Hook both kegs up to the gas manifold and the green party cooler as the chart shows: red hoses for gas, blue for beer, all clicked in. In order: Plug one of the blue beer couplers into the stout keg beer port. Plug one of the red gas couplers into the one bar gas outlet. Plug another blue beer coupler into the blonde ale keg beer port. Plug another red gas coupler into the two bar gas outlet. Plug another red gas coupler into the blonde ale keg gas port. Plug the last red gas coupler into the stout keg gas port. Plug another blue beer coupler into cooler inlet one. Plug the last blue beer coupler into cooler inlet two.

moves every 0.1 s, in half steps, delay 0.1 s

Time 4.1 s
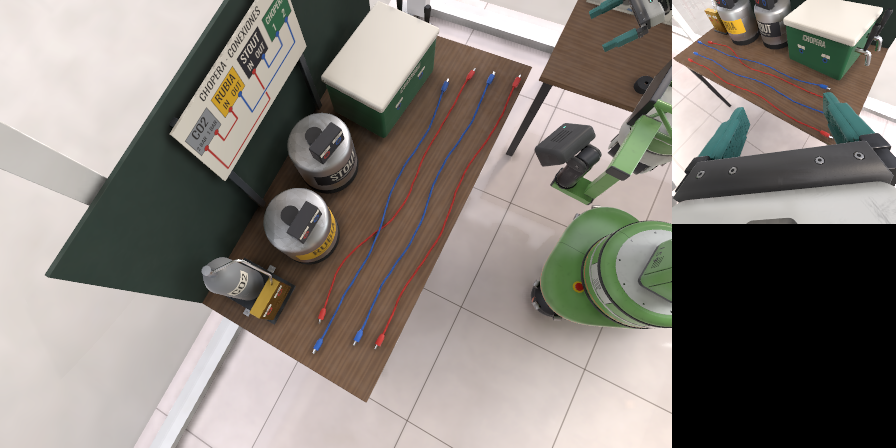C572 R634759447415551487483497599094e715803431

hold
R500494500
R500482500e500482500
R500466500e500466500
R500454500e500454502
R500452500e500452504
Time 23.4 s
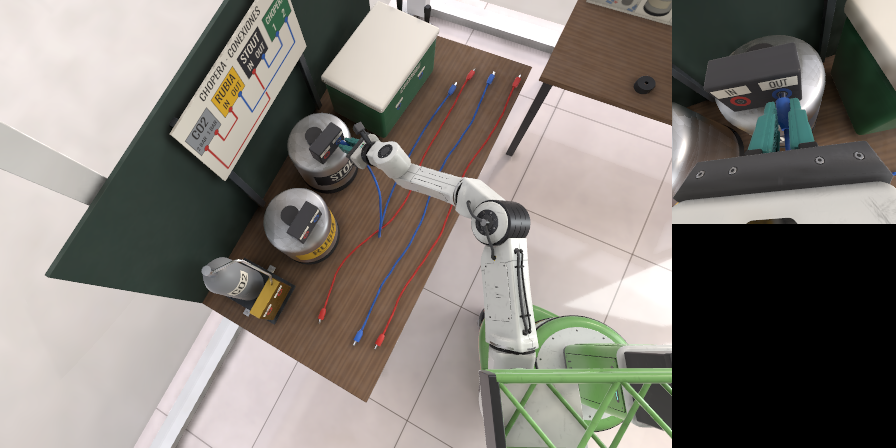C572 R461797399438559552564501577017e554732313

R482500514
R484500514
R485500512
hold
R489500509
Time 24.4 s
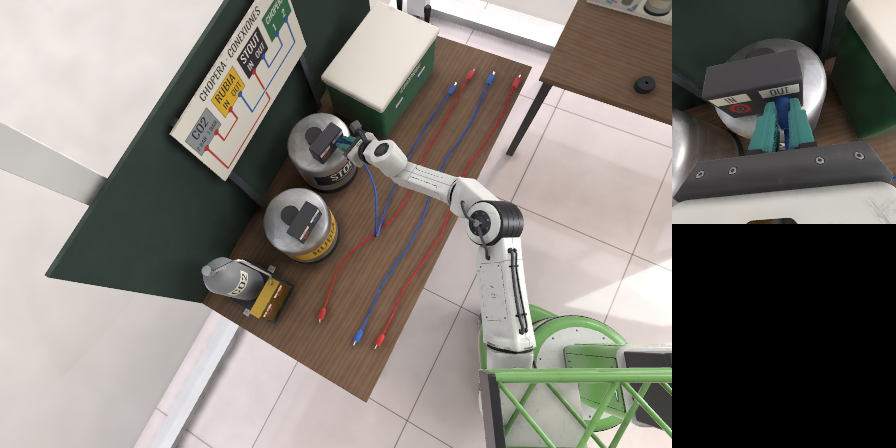C572 R458797401438558552564500577017e551732314

hold
R504498498500500500521
hold
hold
hold
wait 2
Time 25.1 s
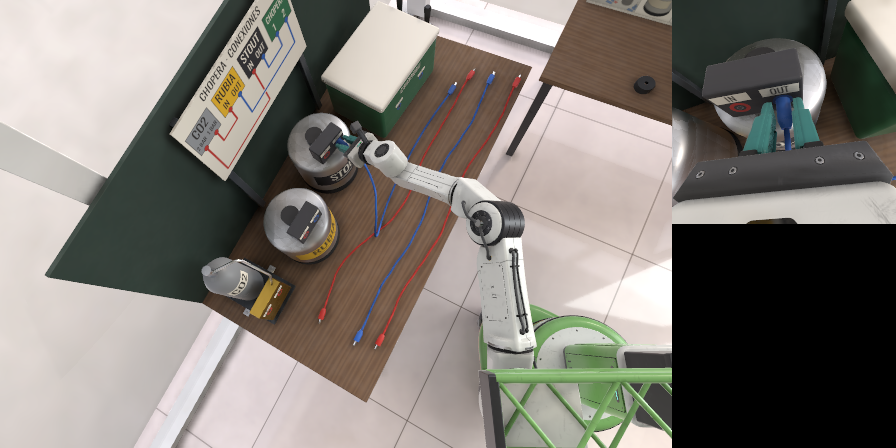C572 R459798401438558553564500576024e552733314

hold
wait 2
R505492495
R515480488
R527460475
R536448461498498500500
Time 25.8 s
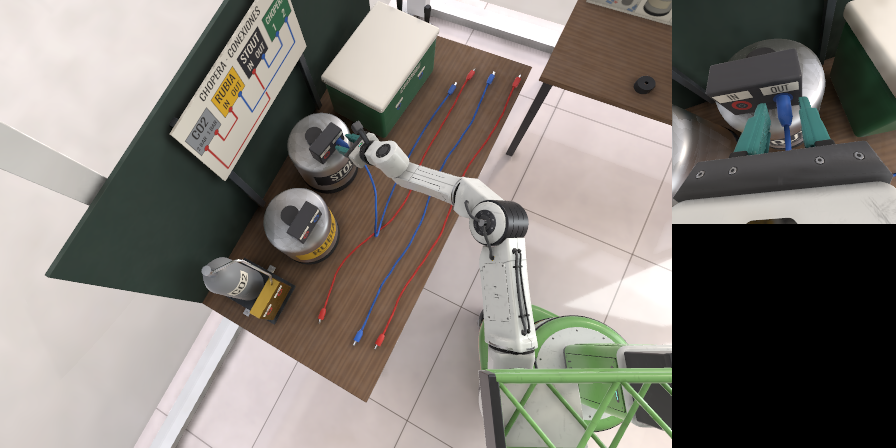C572 R460795399438558552564500577038e554730313

R529464440498486498500
R516492419498474496500
R501516411498466496500
R491530412498462496500
R487538413498462496500
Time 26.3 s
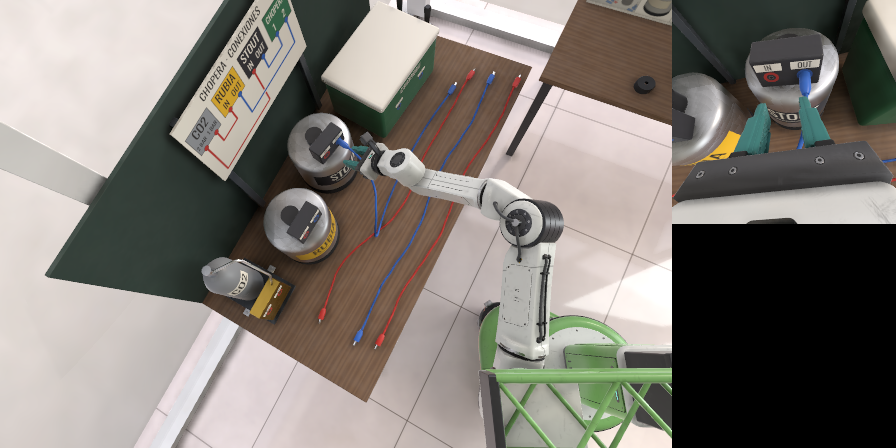C572 R466790382432560542552499586038e568721309

R487538413498462496500
R489538413497462494500
R490538415497462494500e500502500
R492538414498462496500e496504502
R490536415498462496500e494506503
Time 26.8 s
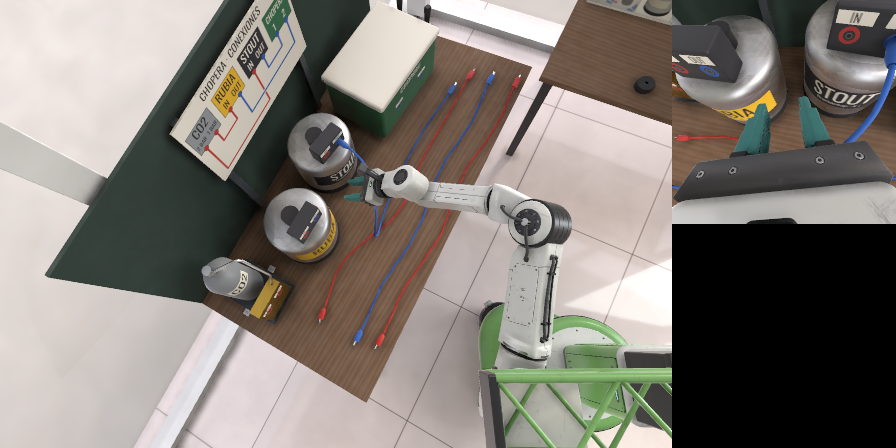C572 R463800359425564515519499598038e572724310

R489538413499464494500
R491538412499464494500
R494536414500462496500
R494536416502462496500
R494536416501464494500
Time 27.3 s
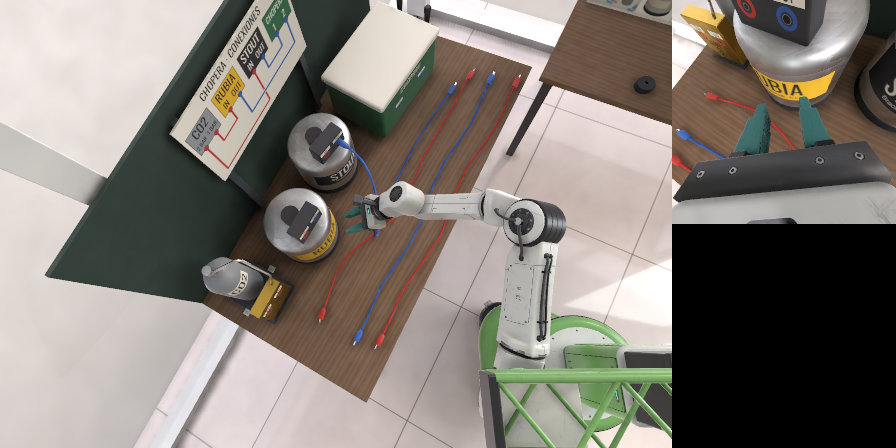C572 R461810336427567489485500599038e569727311

R492536414499464494500
R492536416500464496500
R490538419502462496500
R485536423503462496500e459524509
R477536426503464496500e455532510
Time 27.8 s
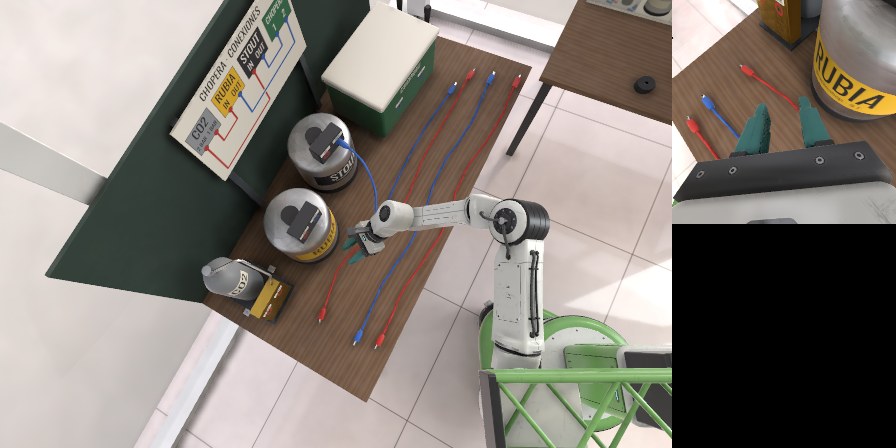C572 R459820313437570467453500588038e562730313

R471536431502464496500e447536509
R468536433502464496500e440540507
R462536438503464496500e436540504
R457536441503462496500e430550501
R451536446504462498500e423554495
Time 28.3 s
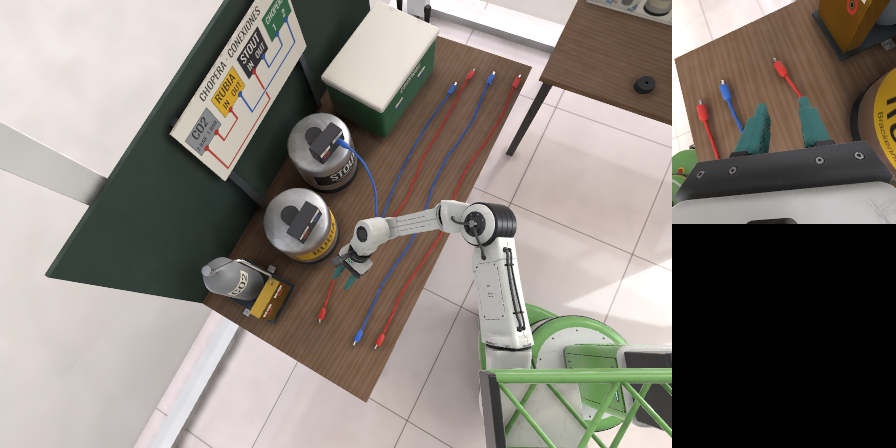C572 R451830295454573450426500567038e547740315

R446534450504464498500e418558490
R446532456504468498500e417552484
R449530462504472498500e425548479
R463520474504478500500e447538482
R478514485502486500500e466522488
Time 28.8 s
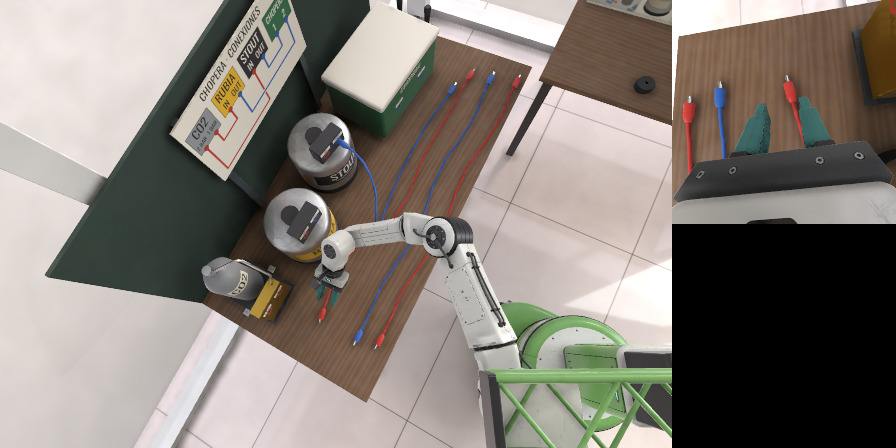C572 R437839282473576441409500541038e526755311

R489502493
hold
R500500500
hold
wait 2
R500508496
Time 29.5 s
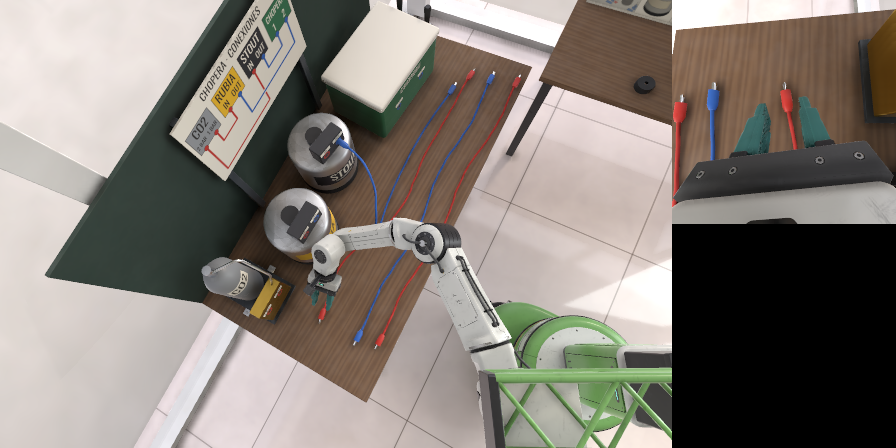C572 R434841280477577440406500535038e522758309

R495522489
R489540479
R489554473
R491554475
R492548483500502500500
